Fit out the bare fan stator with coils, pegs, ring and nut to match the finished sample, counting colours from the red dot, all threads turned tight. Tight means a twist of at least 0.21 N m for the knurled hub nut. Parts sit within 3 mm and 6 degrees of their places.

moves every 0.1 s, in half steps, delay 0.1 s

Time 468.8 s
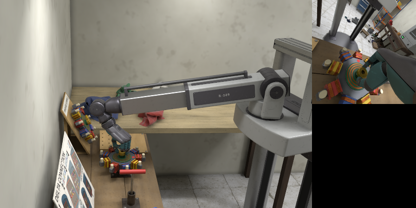C524 R477730619501600501595500470012t515526622i515569623m507536587r491531578l482532570e473675624

Rt501515495i502485497m500498496r500499496l502499496
R500500500500504500500t501516495i502483496m500498496r500499496
R500500500500522500500t501518495i502482496m500498496r500499496l502499496
R500500500500544500500t502517495m500498496r500499496l501499496
R500500500500574500500m500498496r500499496l501499496
R500500500500596500500m500499496r500499496l501499496
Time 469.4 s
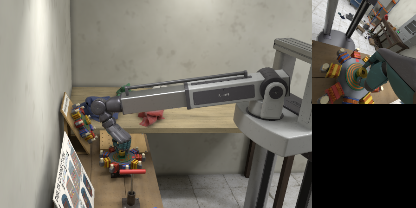C524 R477730619501600501587500450008t514527622i515568623m507533581r492530573l483531564e476675631

R500500500499608502500m500499496r500499496l501500496
R500500500499610502500m500499496r500499496
R500500500499610502500m500499496r500499496
R500500500499610502500m500499496r500499496l500500498
R500500500499610502500
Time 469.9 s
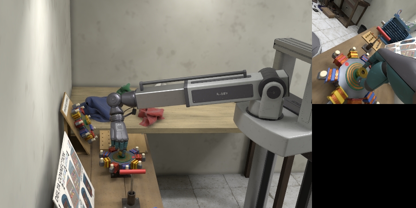C524 R477730619501600501508501400007t515527622i515568623m507532575r492528568l484530559e497674643

R500500500500610503500m500500497r500500496l500501499
R500500500500610503500
R500500500502610501500
R500500500502608501500m500501498r500501498
R500500500503606503500
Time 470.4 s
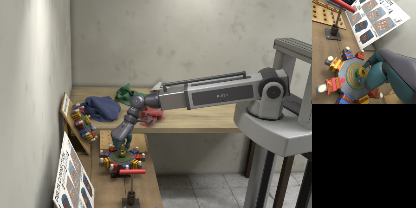C524 R478731619502600500421502438007t515528622i515568623m507532572r492528565l483531557e521673635

R500500500503598503500
R500502500503590503500
R500502500502590501500
R498500499502592501500
R498500499502596501500
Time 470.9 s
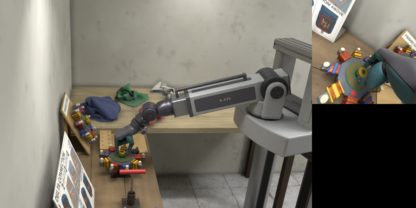C524 R478731619502600500402502520007t515528622i515569623m507533570r492529565l483531557e528673617

R498500499504602501500
R498500499503608500500
R497500500503610500500
R499500502504610498500
R500500500503610497500
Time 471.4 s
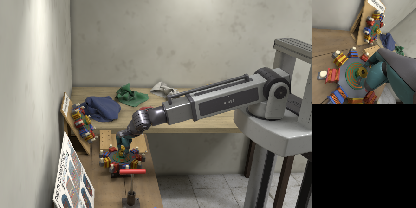C524 R477730619500600500459500591008t515528622i515568623m507533570r492529565l483531557e513674599

R500500500501610498500
R500500500500610497500
R499500502500610497500
R499500502500608497500
R500500500500604497500
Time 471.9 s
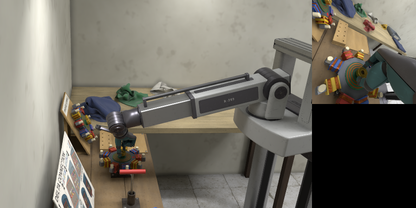C524 R477730619500600501554500584008t515527622i515568623m507533570r492529565l483531557e487675599

R500500500500584497500
R499500502500560497500
R500500500500532500500
R500500500500512500500
hold
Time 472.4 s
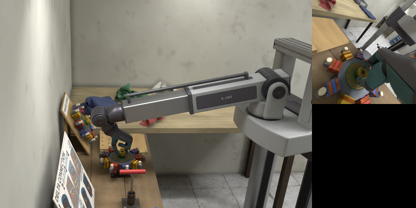C524 R477731619500600501591499542008t515527622i515568623m507533570r492529565l483531557e477675607

hold
R500498500t502512497i501488498
Rt500504499i500497499r500500499l501500500
Rt500499500i500501500r500500501l500500499
R500500500500496500500r499500500l499500500
R500500500500478500500t500499500i500501500r499500500l500500501
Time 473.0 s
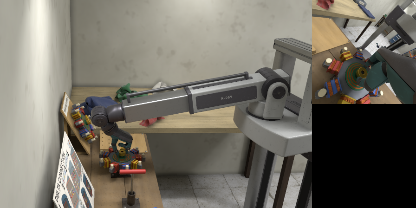C524 R477730619501600501591499542010t515526622i515569623m507533570r492529565l483531556e477675607

R500500500500454500500i500501500r500500499l500500501
R500500500500426500500t500497500i500503500
R498500499500404500500t500494499i500505500m500500503r500500503l500499504
R500500500500392500500t500494499m500501510r500501506l500500505
R500500500500390500500t500497500m500501507l500501509
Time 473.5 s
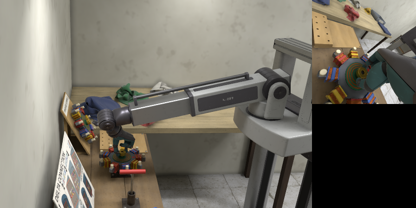C524 R477730619501600500552499586016t515521622i515573623m507533572r492529567l482530558e492674597

R500500500502390501500m499502510l500501505
R498500499502390501500m499502507r500501503l500501504
R500500500502388501500m499502507r499501503l500501502
R500500500500388500500m500501503l500501502
R500500500499390502500m500501503r499501503l500501502
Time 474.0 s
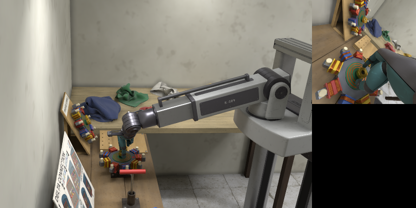C524 R477731619502600501457500590020t515519622i515575623m506535584r492530574l482532565e517674602

R500500500499390502500m500501502r500501503l500501502
R502500501499394502500l500501502
R499500502499400502500r500500502l500500502
R499500502499406502500l500500504
R497500503499412502500
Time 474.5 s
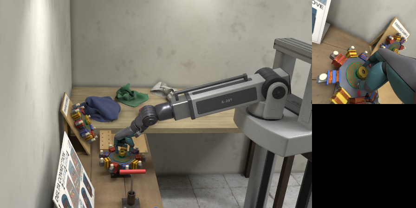C524 R478731619502600502402502517021t515520622i515575623m506536587r491531577l482533568e528673620

R497500503496412502500l500500501
R496498502497406500500l500500501
R497498500497400500500
R497500500497396500500
R496500499496392499500
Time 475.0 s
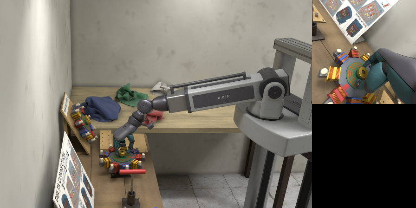C524 R478731619501600502422502438021t515520622i515575623m506536587r491531578l482532570e519673638

R496500499497390497500
R497498500498390499500
R497500500498390499500
R497500500498390496500
R497500500498388496500
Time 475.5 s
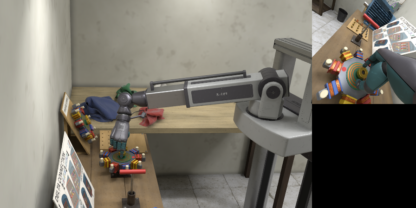C524 R478731619499600501509501400021t515520622i515575623m506536587r491531578l482532570e493674642

R497500500500390497500
R498500499500390497500
R498498499501394496500
R497498497501412496500
R497498497501436498500
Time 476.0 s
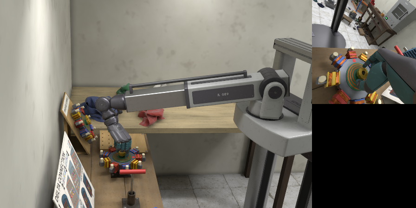C524 R478731619500600500587500451021t515520622i515575623m506536587r491531578l481532570e475675628

R498500499501464498500
hold
R499500502
hold
hold
hold
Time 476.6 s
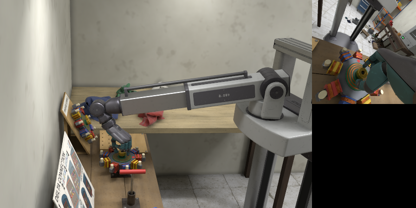C524 R478730619501600501596499471021t515520622i515575623m506536587r491531578l481532570e473675624

Rt500504500i500498500
Rt500505500i500496500
Rt500505500
Rt500505500i500497500
Rt500504500i500496500
Rt500499500
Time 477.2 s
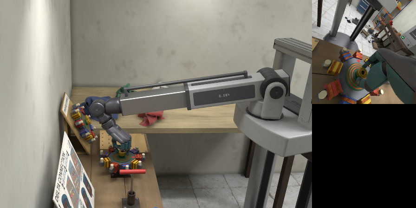C524 R477730619501600501596499471013t515525622i515570623m506536587r491531578l481532570e473675624

Ri500496500
Rt500505499
Rt501511497i501492498m500499497r500499496l501499498
Rt501510498i501493499m500498496l502499496
R498500499500512500500t500510498i501491499m500498496r500499496
R498500499499532502500m500498496r500499496l502500496
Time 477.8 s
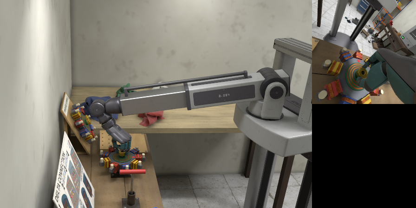C524 R477731619501600501595499470011t515526622i516569623m506535584r491531576l482531567e473675624

R498502499499560502500i501490499m501498496r500499496l502500496
R500502500499588502500t501508498i500492499m501499496r500499496
R499502502499604502500t502509498i500491499m500499496r500499496l501499496
R499502502499608502500t503511497i501490498m500499496r500499496l500499496
R499502502497610500500t503513497i502488498m500499496r500499496
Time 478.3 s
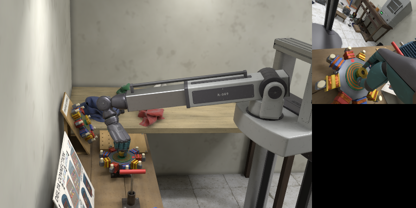C524 R477731619500600501555501416009t514527622i515568623m507533578r492529571l484531562e485675639

R500502500497610500500t503515496i502486497m500499496r500499496l500500497
R500500500499610502500t503516495i502484496m500499496r500500496
R500500500502610501500t503517495i502482496m500500496r500500496
R500502500500610500500l500501499
R500502500500610503500m500501498r500500497
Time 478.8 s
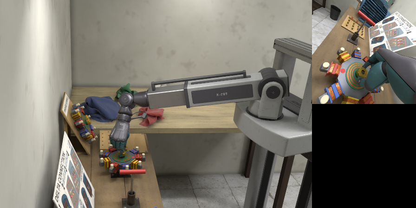C524 R477731619501600501460501408007t514527622i516568623m507532572r492528566l483531557e510674642

R500502500500608503500m500501498
R500502500502606501500
R498502499502602501500
R500502497503594503500
R500502497502590501500
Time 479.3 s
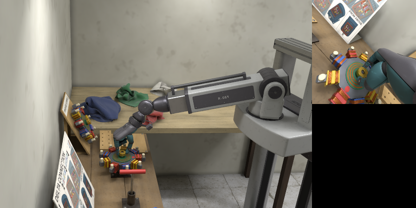C524 R477731619502600500402501480008t515528622i515568623m507533570r492528565l483531556e527673626

R500502497502590501500
R498500499503592500500
R498500499503598500500
R497502500503606500500
R497500500503610500500t505516495i502482496r500501498
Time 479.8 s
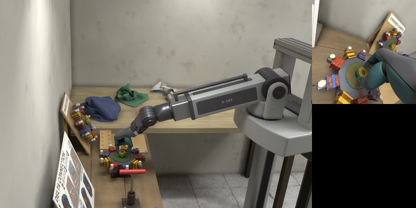C524 R477731619500600499420501560008t514528622i515569623m507533570r492528565l483531556e523673608

R497500500504610498500
R497500500503610497500
R498500499503610497500
R498500499503610497500
R497500500501610498500
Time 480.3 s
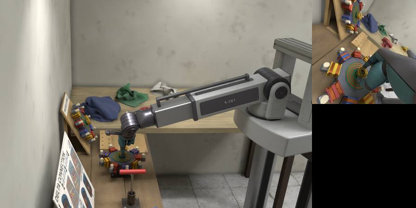C524 R477731619499600500507500600008t516527622i515568623m507533570r492529564l483531556e500675597

R497500500500610497500
R497500500500610497500
R497500500500596497500
R497500500500574497500
R499500502498546496500
